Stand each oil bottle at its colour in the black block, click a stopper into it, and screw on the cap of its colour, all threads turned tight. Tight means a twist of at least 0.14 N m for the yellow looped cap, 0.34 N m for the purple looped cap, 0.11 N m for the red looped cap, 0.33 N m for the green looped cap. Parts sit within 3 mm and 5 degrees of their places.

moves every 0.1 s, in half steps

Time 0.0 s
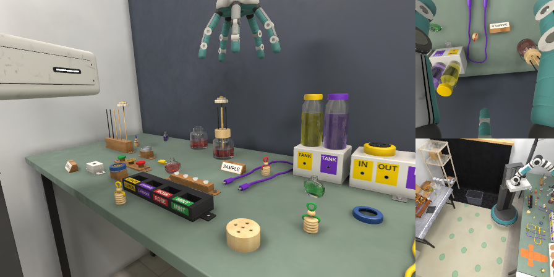C512 R523479403500600500521500598159t500410647i585472647m553573647r447573647l415472647e449376343

R501502497
R497508484t500504500i496501500m498497500r502497500l504501500
R488520466500498500500t500507500i493502500m496494500r504494500l507502500
R478530446t500510500i491503500m494492500r506492500l509503500
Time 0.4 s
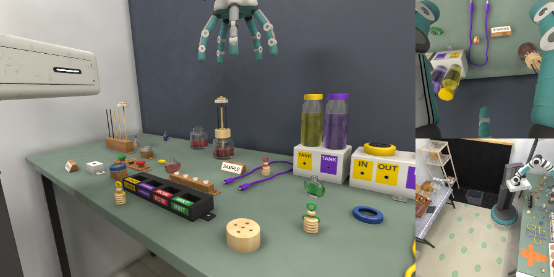C512 R521482399501600500520500598153t500416647i580474647m550568647r450568647l420474647e447375342

R471536432500496500500t500510500i491503500m494492500r506492500l509503500
R468540426t500508500i490503500m494492500r506492500l510503500
R467542425501496502500t500506500i490503500m494492500r506492500l510503500
R466542426501496502500t500505500i490504500m494491500r506491500l510504500
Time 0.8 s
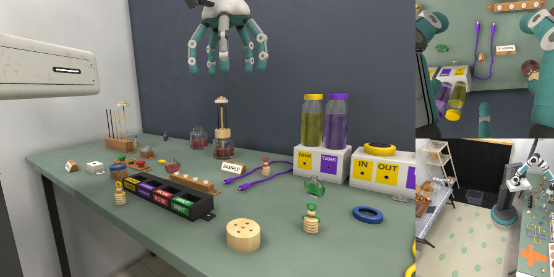C512 R513490384500600500517500599129t500426647i568478647m542558647r458558647l432478647e442371335

R465542424500496500500t500506500i490504500m494491500r506491500l510504500
R467542423498496501500t500507500i490504500m494491500r506491500l510504500
R467542425498496501500t500507500i490503500m493491500r507491500l511503500
R467544425500496500500t500508500i489503500m493491500r507491500l511503500
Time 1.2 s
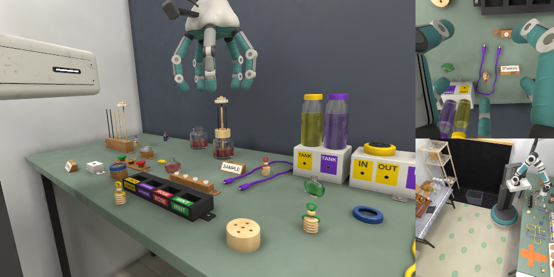C512 R505499368500600500514500599106t500435647i556482647m534547647r466547647l445482647e438369330

R467544425500496500500t500508500i489503500m493491500r507491500l511503500
R467542425t500509500i489504500m493491500r507491500l511504500
R467540425498496501500t500508500i489504500m493491500r507491500l511504500
R470536434t500509500i489504500m493490500r507490500l511504500
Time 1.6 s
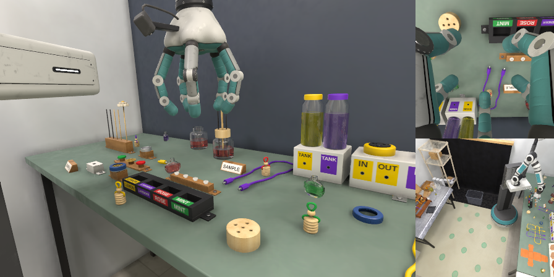C512 R498508352500600500511500599081t500445647i543486647m526537647r474537647l457486647e436368326

R477530449500498500500t500510500i494502500m497495500r503495500l506502500
R488520466500498500500t500511500i495501500m497496500r503496500l505501500
Rt500511500
Rt500502499i495501499m497496499r503496499l505501499
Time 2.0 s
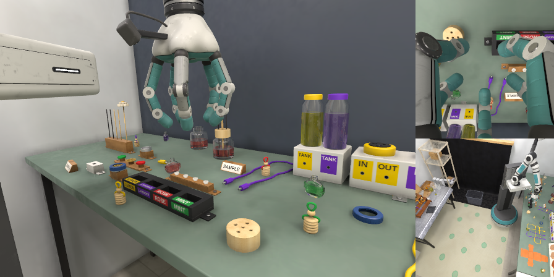C512 R495511347501600500510500599064t500458647i537488647m523531647r477531647l464488647e436368324

Rt500505498i491503497m494492497r506492497l509503497
Rt500504500i500500499m500500499r500500499l500500499
Rt500505499i497501499m498498499r502498499l502501499
Rt500507498i494502498m496495498r504495498l506502498
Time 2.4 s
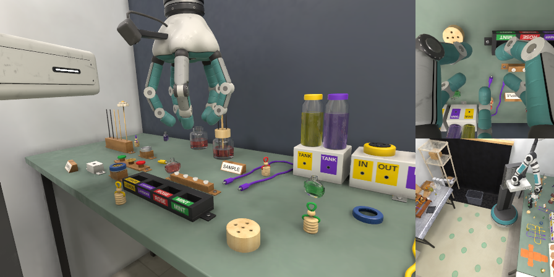C512 R495511347500600500510500599055t500463646i532489645m520528645r480528645l468489645e436368324

R504504494t500500501i503499501m502503501r498503501l497499501
hold
R504504494
Rt500499500m502502501r498502501
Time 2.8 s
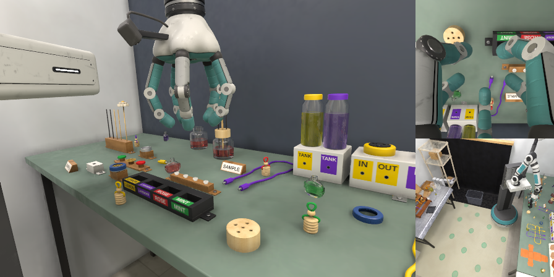C512 R495511347500600500510500599060t500462647i535488646m522530646r478530646l465488646e436368324

hold
hold
R510502506
R519502520
R524502526
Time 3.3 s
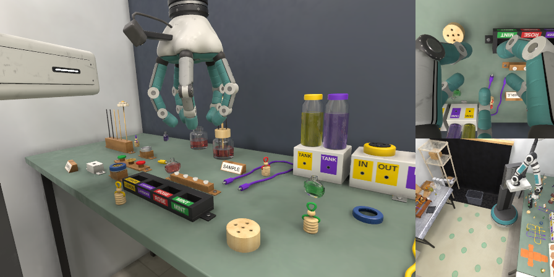C512 R497511349500600500510500599060t500462647i536488646m522531647r478531647l465488646e438369325

R523500524
R515500513
hold
hold
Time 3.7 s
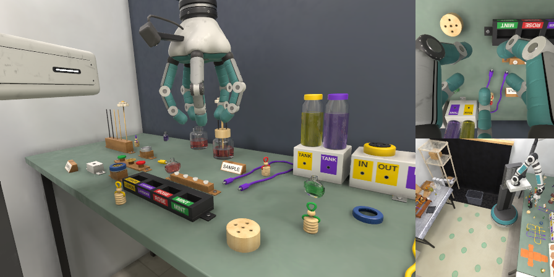C512 R500511353500600500510500599060t500462647i536488646m522531647r478531647l465488646e440369327

R519508480
R540514463
R560522441
R574526428
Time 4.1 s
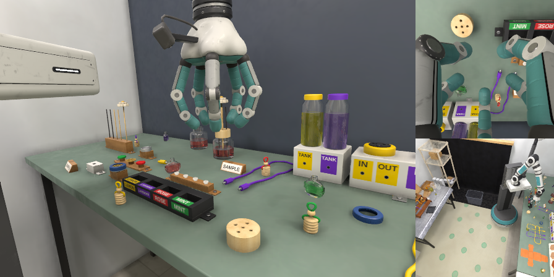C512 R507513346500600500510500599060t500462647i536488646m522531647r478531647l465488646e446371326

R583528419
R586530417
R586530417
R586530417
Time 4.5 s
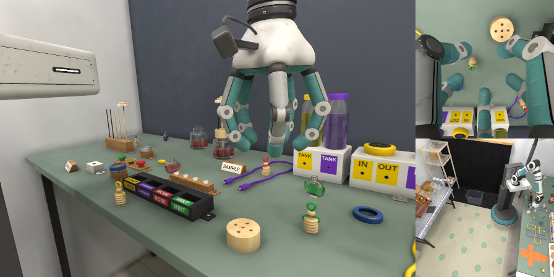C512 R525519329500600500510500599060t500462647i536488646m522531647r478531647l464488646e461378321

R586528417
R586528417
R585530418
R585530418
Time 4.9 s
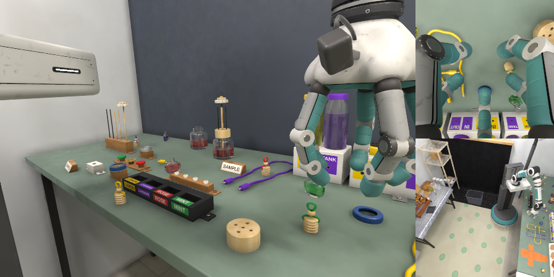C512 R543524311500600500510500599060t500462647i536488646m522531647r478531647l464488646e475388313

R586530417
R586530417
R583528419
R577526424
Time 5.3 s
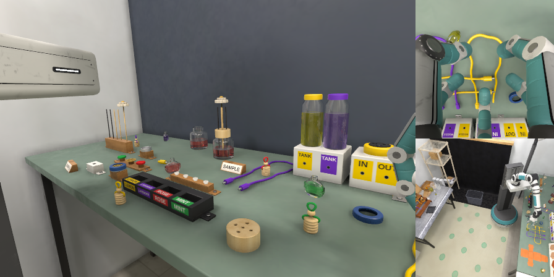C512 R562530294500600500510500599060t500462647i536488646m522531647r478531647l464488646e486402304

R560522441
R541516460
R522508480
hold
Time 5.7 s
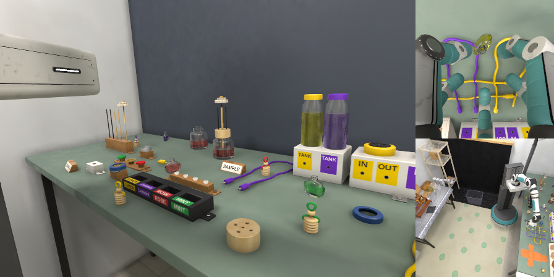C512 R571533285500600500510500599060t500462647i536488646m522531647r478531647l464488646e491412300

hold
R501504497
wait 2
R502504499
R502506499
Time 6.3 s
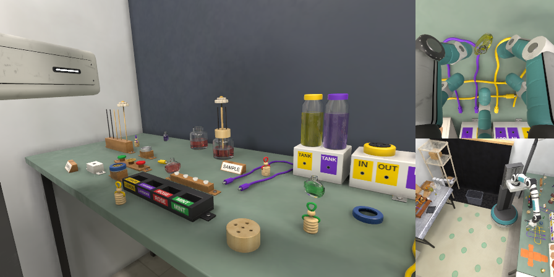C512 R571533285500600500510500599060t500462647i536488646m522531647r478531647l464488646e491411300

hold
hold
hold
R504520494t500503500i497501500m498497500r502497500l503501500
R505540491t500507500i494502500m496494500r504494500l506502500
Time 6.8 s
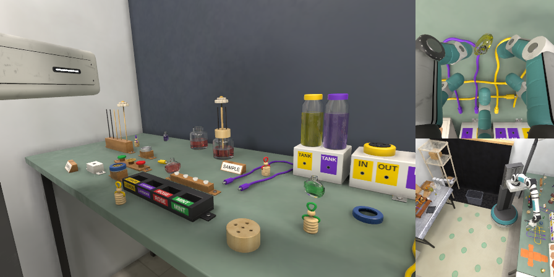C512 R571534285500600500510500599059t500463647i535488646m522530647r478530647l465488646e491413300

R505554493t500510500i491503500m494492500r506492500l509503500
R503556496t500511500i490504500m493491500r507491500l510504500
R501546497t500502499i497501499m498497499r502497499l503501499
R501534497t500506498i492503497m495493497r505493497l508503497
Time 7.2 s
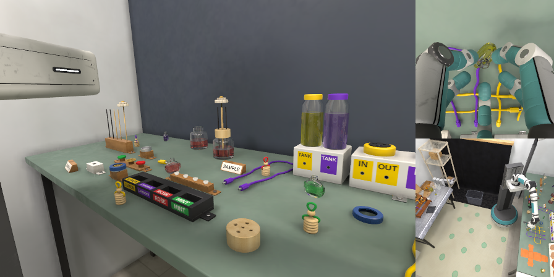C512 R571545284500600500510500599038t500473646i526492646m516522647r484522647l474492646e494419299

R504526498t500502500i498500500m498498500r502498500l502500500
R504524498t500503501i498501501m498498501r502498501l502501501
R501516497t500500501i501500501m501501501r499501501l499500501
R501508497t500504498i495502498m497495497r503495497l505502498
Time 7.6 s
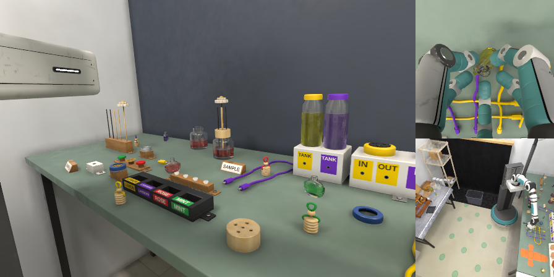C512 R571549284500600500510500599032t500476647i524492646m514519647r486519647l476492646e496422299

Rt500501500i500500501m500499500r500499500l500500501
Rt500501500i499500500m499499500r501499500l501500500
Rt500499501i502499501m501502501r499502501l498499501
Rt500503501i497501501m499498501r501498501l503501501
R501504497t500506501i494502501m497495501r503495501l506502501
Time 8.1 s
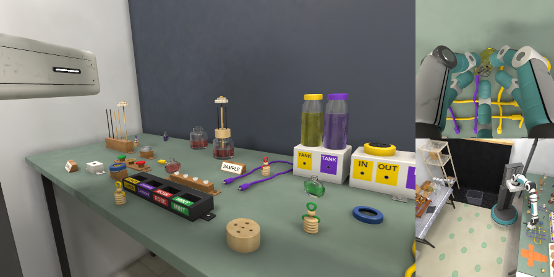C512 R571549284500600500510500599028t500479647i522493647m513517647r487517647l478493647e496422299

Rt500509500i491503500m494492500r506492500l509503500
Rt500506500i494502500m496496500r504496500l506502500
Rt500506499i494502499m496495499r504495499l506502499
Rt500503499i496501498m498497498r502497498l504501498
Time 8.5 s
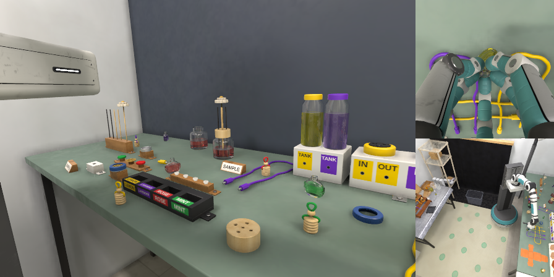C512 R571549284500600500510500599013t500486647i514496647m508512647r492512647l486495647e496422299

Rt500505497i493502496m495493496r505493496l508502496
Rt500508495i489503493m493490493r507490493l511504493
Rt500508495m493490493
hold
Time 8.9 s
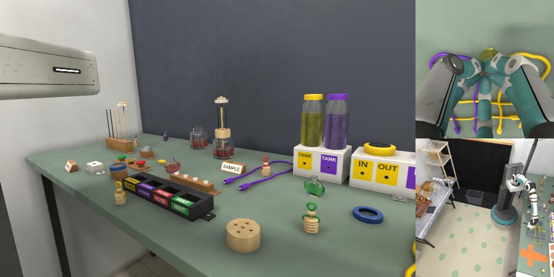C512 R571549284500600500510500599010t500487646i512496645m508511646r492510646l488496646e496422299

hold
Rt500505498i494502497m495494496r504494496l506503497
hold
hold
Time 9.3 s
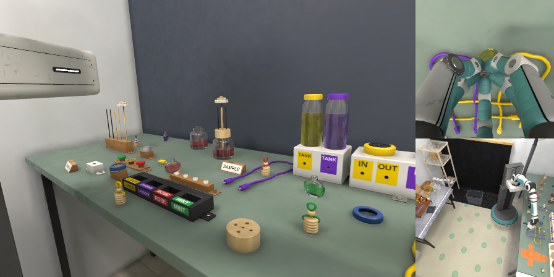C512 R571549284500600500510500599011t500487646i512496646m508511646r492510646l487495646e496422299

R502480499
R496454502
R483434515500504500500
R466430530500508500500
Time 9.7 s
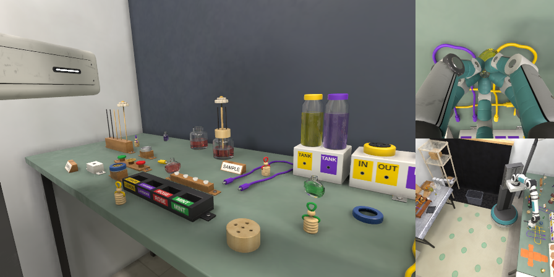C512 R569538287501600500512500599011t500487647i512496646m508511646r492510646l487495646e492414300

R449444550500512500500
R432464565501514502500t500507496i492502496m494492495r506493495l508504495
R423484574501516502500
R418496578501518502500l509504495
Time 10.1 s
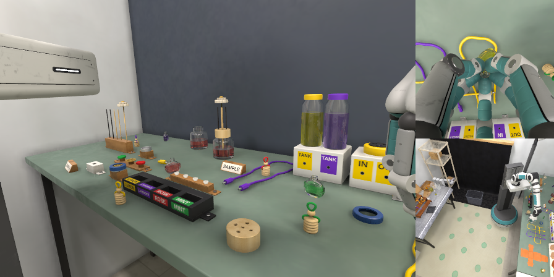C512 R553531302501600499523500597010t500487646i512496646m508511646r493511646l488496646e483398307

R414502580501518502500i493502496m494493495l507503496
R414502580501518502500t500507496i492502495m493492494r506492495l508504495
R414504580503518501500t500508495i491503494m492490493r506491494l509504494
R414504580503518501500i491503495
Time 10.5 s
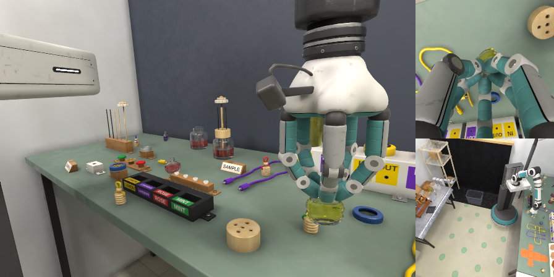C512 R534531320501600500537500593010t500488646i512496645m508511646r492511646l488496646e474388316

R414502578501518502500r507491494
R414502580501518502500t500507496i491502495
R414502580501516502500i492502496m493491494r506492495l508504496
R414502580501516502500i491502495m492490493r507491494l509504495
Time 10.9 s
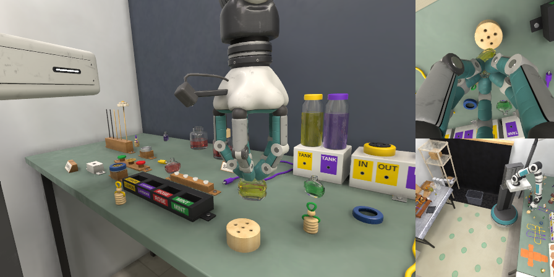C512 R515531338501600499548501588010t500488646i512496645m508511646r493511646l488496646e465381325

R414502580503518501500
R414504580503518501500
R414504580501518502500
R414502580501518502500
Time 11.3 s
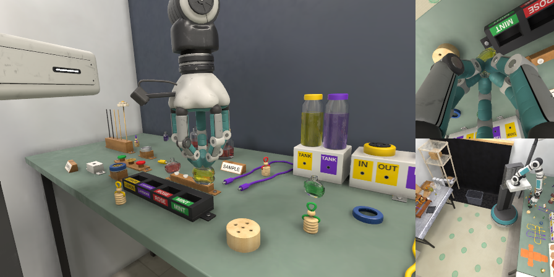C512 R496531356501600499560501580010t500487646i512496645m508511646r493511646l488496646e456377334

R414502580503518501500
R414502580503518501500
R433502564503514501500
R468500531
